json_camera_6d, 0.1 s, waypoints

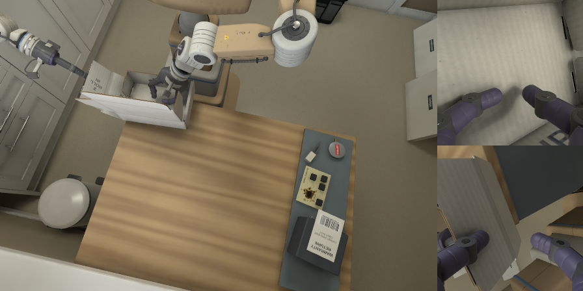R -420 -220 717, 74 42 51, -46 -23 86, 40, tips 0 -29 146, 0 28 147. L -202 -163 764, -57 35 74, -80 -45 -40, 18, tips 0 20 146, 0 -15 144. Base. Camera 1547, 5 -28 -96
{"right": {"position": [-0.420, -0.220, 0.717], "rotation": [-0.483, 0.876, -0.025, -0.461, -0.230, 0.857], "gripper": 0.040, "thumb": [0.000, -0.029, 0.146], "index": [0.000, 0.028, 0.147]}, "left": {"position": [-0.202, -0.163, 0.764], "rotation": [-0.194, 0.820, -0.538, -0.801, -0.449, -0.396], "gripper": 0.018, "thumb": [0.000, 0.020, 0.146], "index": [0.000, -0.015, 0.144]}, "base": [0.000, 0.000, 0.000]}

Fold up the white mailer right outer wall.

{"right": {"position": [-0.392, -0.212, 0.696], "rotation": [-0.330, 0.902, -0.277, -0.597, 0.027, 0.802], "gripper": 0.041, "thumb": [0.000, -0.029, 0.147], "index": [0.000, 0.028, 0.147]}, "left": {"position": [-0.201, -0.160, 0.777], "rotation": [-0.196, 0.823, -0.533, -0.800, -0.448, -0.399], "gripper": 0.059, "thumb": [0.000, 0.020, 0.146], "index": [0.000, -0.055, 0.150]}, "base": [0.000, -0.001, -0.001]}
